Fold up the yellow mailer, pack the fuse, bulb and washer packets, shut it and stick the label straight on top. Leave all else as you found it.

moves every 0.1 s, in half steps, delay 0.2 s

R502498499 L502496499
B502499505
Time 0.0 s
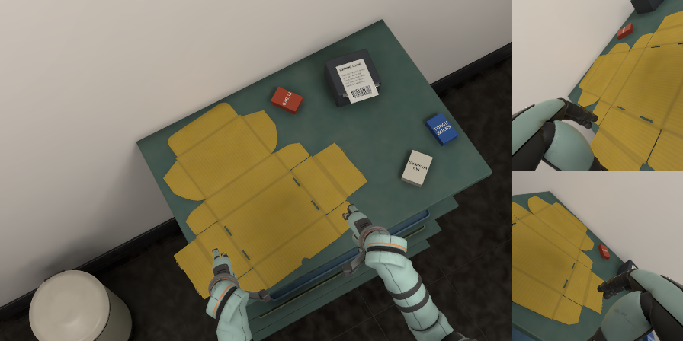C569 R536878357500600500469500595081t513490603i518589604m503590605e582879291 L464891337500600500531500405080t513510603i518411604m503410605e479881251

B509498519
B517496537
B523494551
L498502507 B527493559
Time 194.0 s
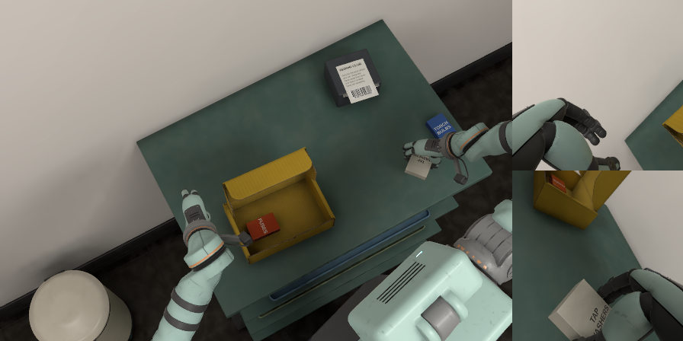C569 R582906411500600500409500541049t513508605i517569605m504570605e647806384 L452844362491595530541531414026t513480604i517441605m504441605e438843268

hold
hold
R487460488500508500500
R469430474500516500500
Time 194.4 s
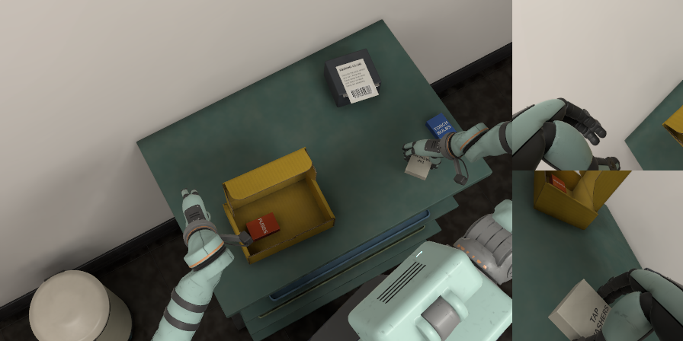C569 R582906411500600500409500541049t513508605i517569605m504570605e647806384 L452844362491595530541531414026t513480604i517441605m504441605e438843268

R445448455500520500500e505504493
R422480441501522502500e513574497
R412494436501522502500t500516498i500489499m500494499e506622498
R411498434500520500500e489644499
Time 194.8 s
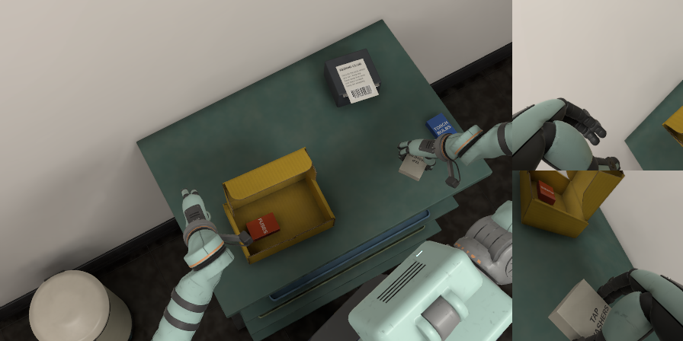C569 R573897405500600500415500552049t513508605i517569605m504570605e649809382 L452844362491595530541531414026t513480604i517441605m504441605e437843268

R414498435500520500500e466652498
R414496435500522500500e438654496
R412496433500522500500e416650491
R412496433502520499500
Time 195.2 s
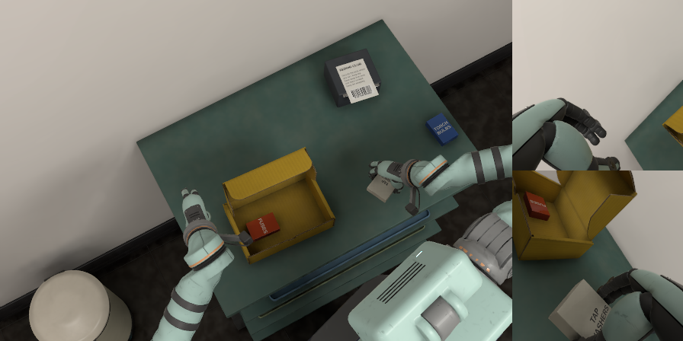C569 R550897389500600499426500567049t513508604i518569605m503570605e641842382 L452844362491595530541531414026t513480604i517441605m504441605e438843268

R412496439502522499500
R410496446500524500500
R403496465500522500500
R399496490502520499500
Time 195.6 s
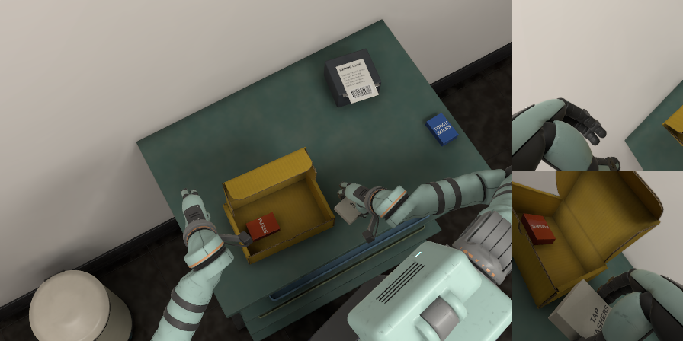C569 R530897376500600499439500579049t513508604i518569605m503570605e615871375 L452844362491595530541531414026t513480604i517441605m504441605e437843268

R402496519503520500500e385522486
R412504539501520502500e405500506
R438532541500516500500e442492513
R464560532500512500500e478490514
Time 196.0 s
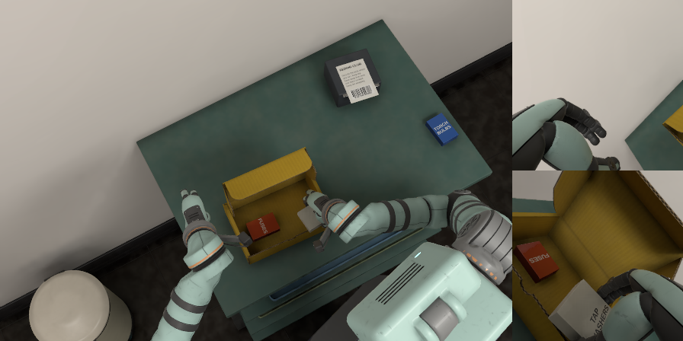C569 R511897377500600500450500587049t513508604i518569605m503570605e589878370 L451844362491595530541531414026t513480604i517441605m504441605e438843268

R487576519501510502500e501492513
R502582509e511498506
R507564502501502502500e511500504
R507538502e507498502
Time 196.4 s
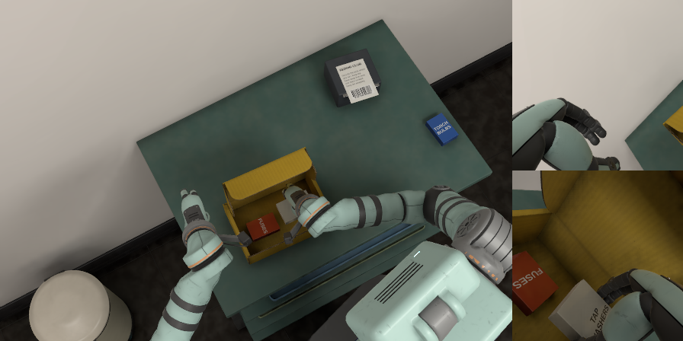C569 R503914383501600500458500591049t513508604i518569605m503570605e587877372 L452844362492595530541531414026t513480604i517441605m504441605e437843268

R504518502e504498502
Re501498502
hold
hold
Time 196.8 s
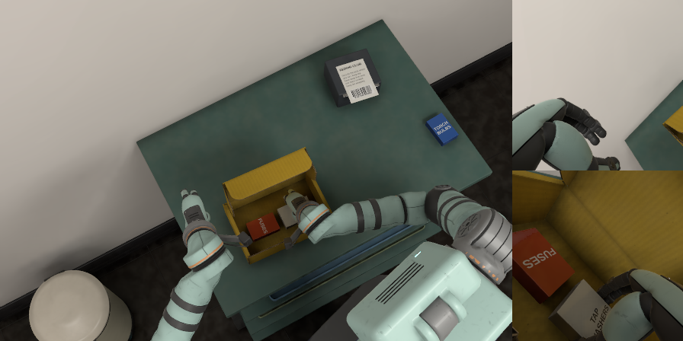C569 R503919383500600500459500591049t513508604i518569605m503570605e587877372 L452844362492595530541531414026t513480604i517441605m504441605e438843268

hold
hold
R504496502
hold
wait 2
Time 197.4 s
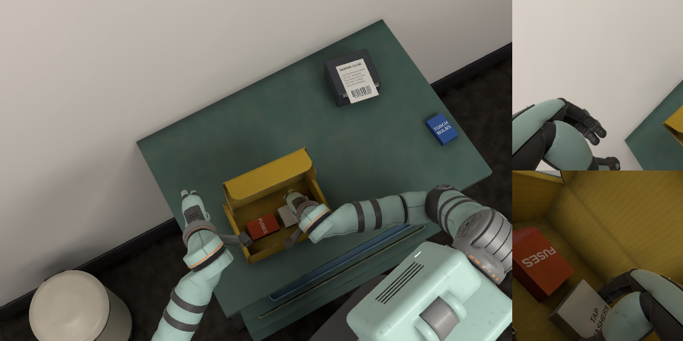C569 R504919383500600500459500591049t513508604i518569605m503570605e588877372 L452844362492595530541531414026t513480604i517441605m504441605e438843268

R502498499t500508500i500494500m500497500
Rt501500500i500499500m500499500
Rt500499500i500501500m500501500
Rt500499500i500502500m500502500
Rt500499500i500503500m500503500
Rt500498500i500503500m500503500
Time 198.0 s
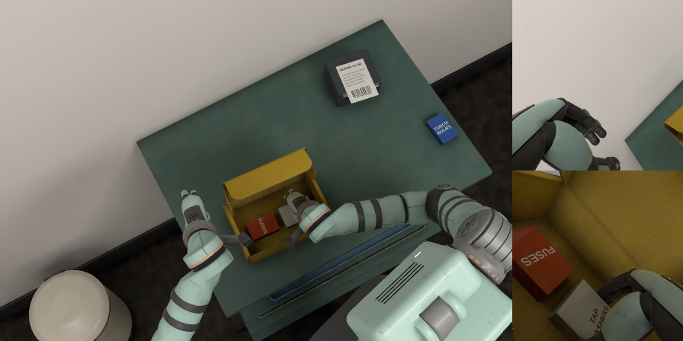C569 R504919383500600500459500591054t513505605i518572606m503572606e588877372 L452844362492595530541531414026t513480604i517441605m504441605e438843268

Rt500493500i500508500m500508500
Rt500491500i500510500m500510500
hold
hold
hold
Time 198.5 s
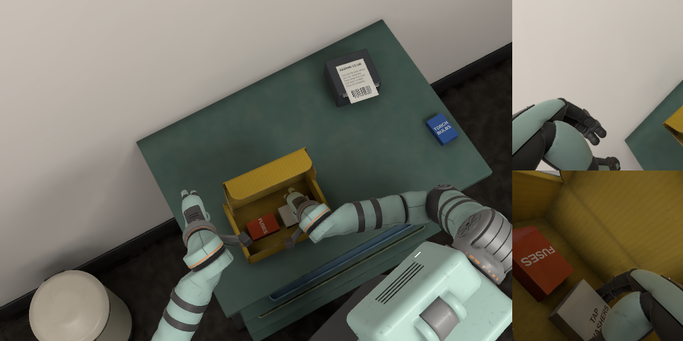C569 R504919383500600500459500591072t513497605i518582606m503581606e588877372 L452844362492595530541531414026t513480604i517441605m504441605e438843268

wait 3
Re498512483
R500496500e501530446
Re498540419
Re493536410
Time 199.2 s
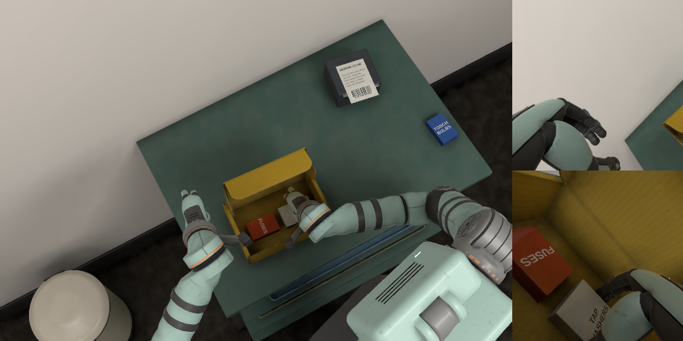C569 R503919384500600500459500591074t513496604i518583606m503583606e588880367 L452844362492595530541531414026t513480604i517441605m504441605e438843268

Re488530410
R502474499
R502442499500498500500e488500495
R503418497503492500500e487496509
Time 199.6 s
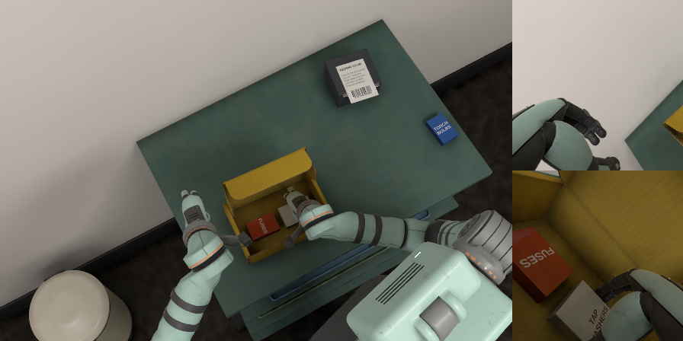C569 R504918383500600500459500591074t513496604i518583606m503583606e586887350 L452844362492595530541531414026t513480604i517441605m504441605e437843268

R508408493503484500500e483498502
R526424478502476499500e509502495
R550452459504470499500e546504495
R574478454504468499500e581502498
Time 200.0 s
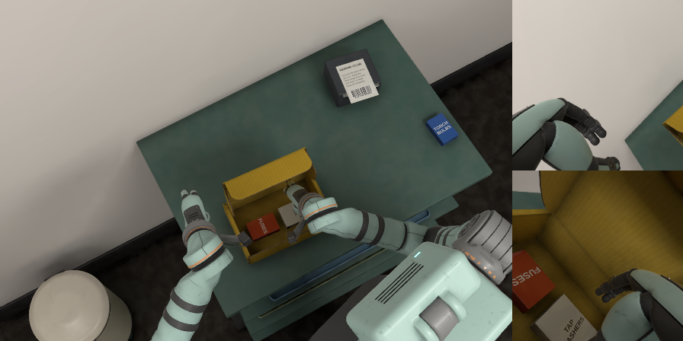C569 R505901382500600501451499587074t513496604i518583606m503583606e586886350 L451844362492595530541531414026t513480604i517441605m504441605e438843268

R588494461503468497500e604494507
R585500485503468497500e609478527
R573502511503468497500
R568502536503466497500
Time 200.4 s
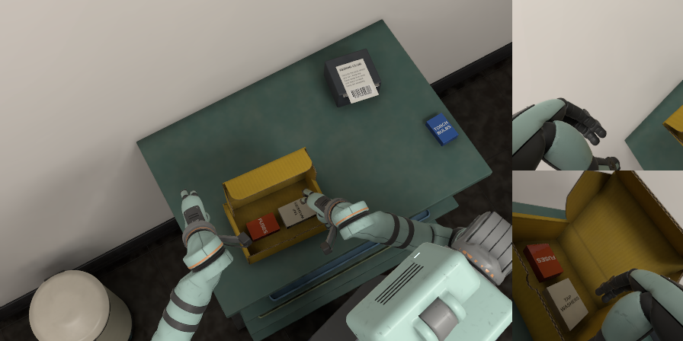C569 R521897374500600504431497572074t513496604i518583606m503583606e607885352 L452844362492595530541531414026t513480604i517441605m504441605e437843268

R573500553502466499500
R577498561502466499500
R579498564504466499500
R578498565504466499500
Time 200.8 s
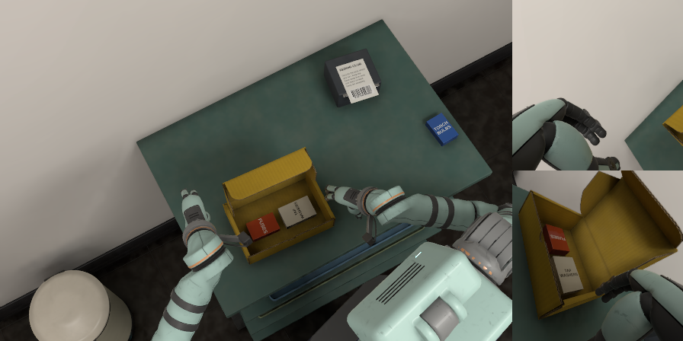C569 R536897383500600507415497552074t513496604i518583606m503583606e631869365 L452844362492595530541531414026t513480604i517441605m504441605e438843268

R576498563503466497500
R576498563504468499500
R576496563504466499500e541382525
R576496563504466499500e525384526
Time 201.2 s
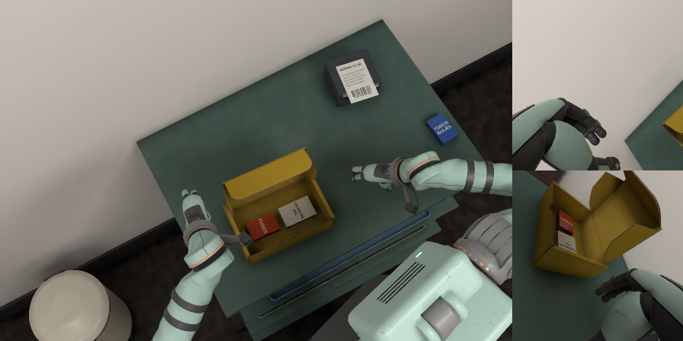C569 R554897397499600509404497528074t513496604i518583606m503583606e649843372 L452844362491595530541531414026t513480604i517441605m504441605e438843268

R578498565504466499500e511402522
R576498566504468499500e507454505
R576496566504468499500e508508488
R576496563504464499500e504532486
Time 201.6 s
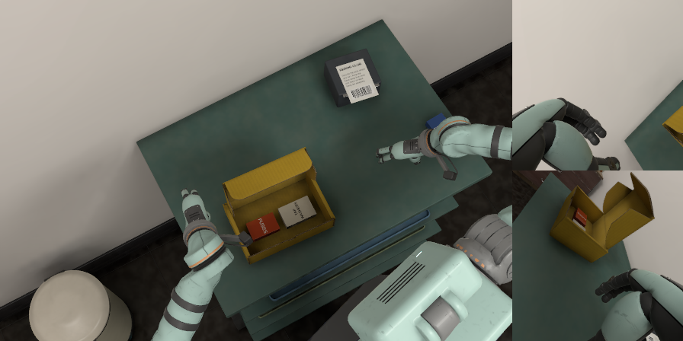C569 R573898415497599512400497500074t513496604i518583606m503583606e653823376 L452844362492595530541531414026t513480604i517441605m504441605e438843268

R575496559504464499500e495532497
R572496559504464499500e485526510
R572500559504466499500
R560512551503468497500
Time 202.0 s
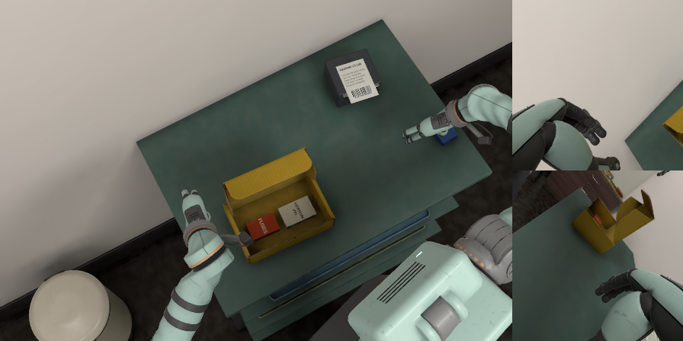C569 R591897429494599514404497474074t513496604i518583606m503583606e652830375 L452844362491595530541531414026t513480604i517441605m504441605e438843268

R546530537505472496500
R527554519505478496500
R508572503503482497500
R499552496
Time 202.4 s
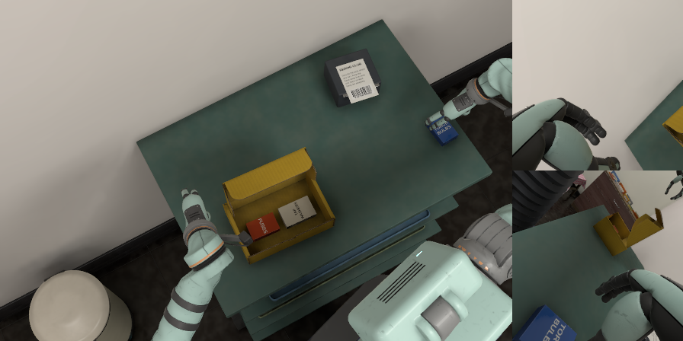C569 R601902438491598515410499456074t513496604i518583606m503583606e646838380 L452844362491595530541531414026t513480604i517441605m504441605e437843268

R498518494500496497500
hold
hold
hold
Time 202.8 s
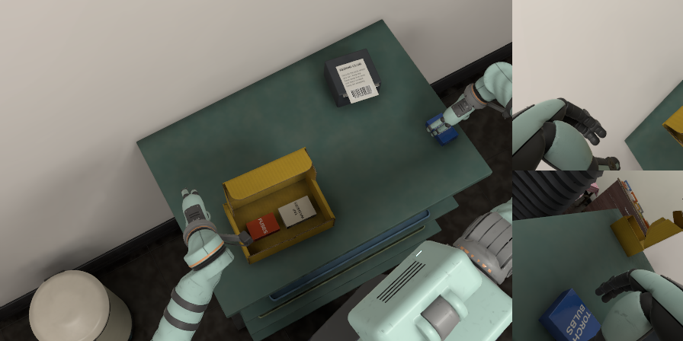C569 R601911438491599515413500450074t513496604i518583606m503583606e642842381 L452844362491595530541531414026t513480604i517441605m504441605e437843268

hold
hold
R497496497
hold
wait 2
